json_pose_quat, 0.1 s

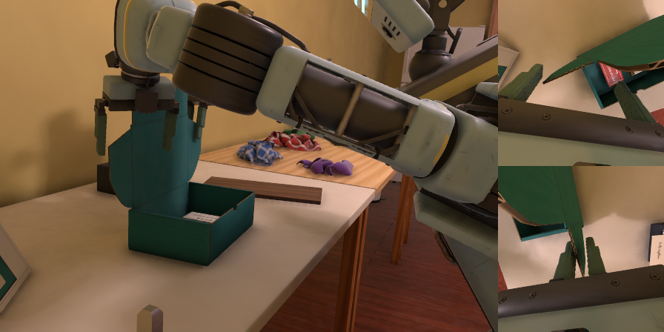R 645 -147 974, -3 28 -96, 100 -3 -4, 17. L 627 139 988, 17 -17 -97, -64 -77 2, 110. Base. Camera 197 850 1135, 28 -94 -21, -95 -30 6
{"right": {"position": [0.645, -0.147, 0.974], "rotation": [0.113, -0.711, -0.688, -0.089], "gripper": 0.017}, "left": {"position": [0.627, 0.139, 0.988], "rotation": [0.053, 0.934, -0.336, 0.111], "gripper": 0.110}, "base": [0.000, 0.000, 0.000]}

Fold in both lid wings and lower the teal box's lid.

{"right": {"position": [0.644, -0.147, 0.975], "gripper": 0.000}, "left": {"position": [0.630, 0.137, 0.974], "rotation": [0.053, 0.934, -0.336, 0.112]}}
